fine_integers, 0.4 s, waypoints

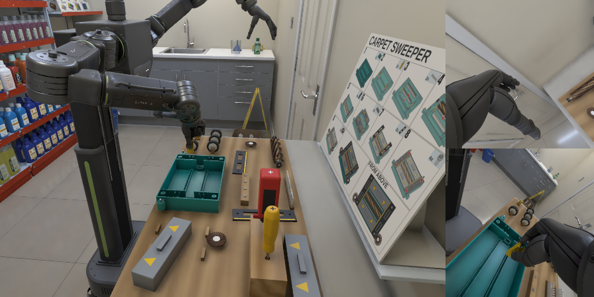R 364 -293 160, 0 0 -100, 0 100 0, 0, tips 12 31 104, 13 49 105, 5 38 54, -8 35 48, -18 35 44. L 572 146 438, 0 0 -100, -100 0 0, 81, tips 13 10 103, 18 -89 104, 3 -90 105, -11 -90 102, -24 -88 86. Base. Camera 537 -1093 548, -8 89 -44, 100 10 1
36354,-29298,16009,-68,31401,50,2,1231,3104,10415,1320,4944,10518,525,3788,5442,-802,3518,4844,-1815,3483,4369,57216,14605,43818,22214,-22188,-27,8060,1262,1034,10330,1774,-8904,10425,337,-8953,10525,-1055,-9011,10210,-2367,-8787,8574,0,0,0

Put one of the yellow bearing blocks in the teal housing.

37686,-38413,11708,-64,31421,-91,0,1354,3774,10222,1420,4264,10307,520,3785,5427,-809,3486,4880,-1791,3486,4357,57215,14582,43819,22219,-22190,-16,8060,1262,1033,10330,1774,-8904,10425,337,-8953,10525,-1055,-9011,10210,-2367,-8787,8574,1,-8,-1
